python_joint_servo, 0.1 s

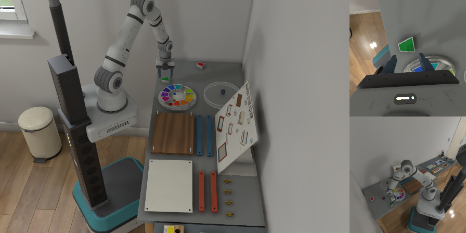R joints -20 40 117 0 23 146, 495 163 60, 0 0 -100, 81 -58 0, 62. Torso joints 556. Base. Camera -451 -1340 1414, 41 60 -69, 83 -55 1
arm.servo_j([-0.357, 0.695, 2.045, -0.001, 0.400, 2.548])
arm.gripper.move(0.062)
torso.move(0.556)
base.move(0.000, 0.000, 0.000)

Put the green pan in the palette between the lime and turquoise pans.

arm.servo_j([-0.384, 0.741, 1.993, -0.003, 0.406, 2.472])
